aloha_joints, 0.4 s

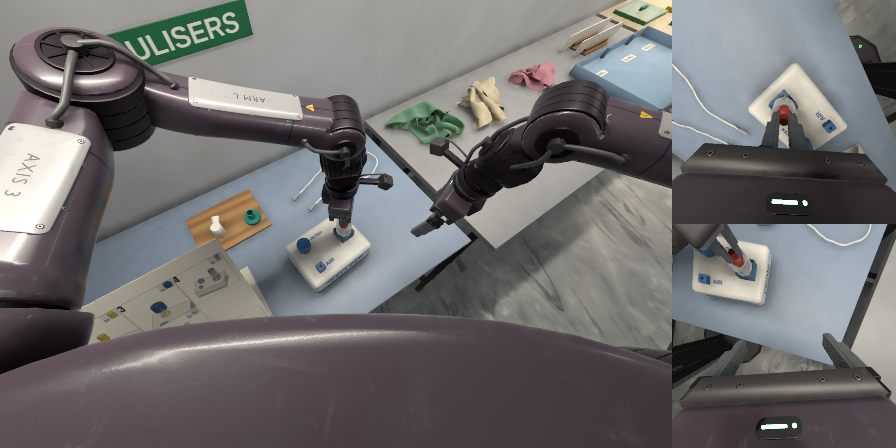R joints 99 70 -104 127 -68 -2 93, 414 -215 1040, 16 22 -96, 80 -60 0, 110. L joints 96 7 -113 89 -64 7 73, 447 -31 965, -1 -6 -100, -98 17 0, 12. Torso joints 832. Base. Camera 122 -4 1524, 48 -1 -88, -2 -100 0
[1.675, 0.122, -1.976, 1.559, -1.121, 0.124, 1.269, 0.11, 1.728, 1.221, -1.814, 2.209, -1.186, -0.032, 1.621, 1.00, 0.832, 0.000, 0.000, 0.000]

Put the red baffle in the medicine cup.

[1.657, 0.117, -1.987, 1.544, -1.108, 0.113, 1.260, 0.08, 1.728, 1.220, -1.814, 2.207, -1.186, -0.031, 1.620, 1.00, 0.832, 0.000, 0.000, 0.000]
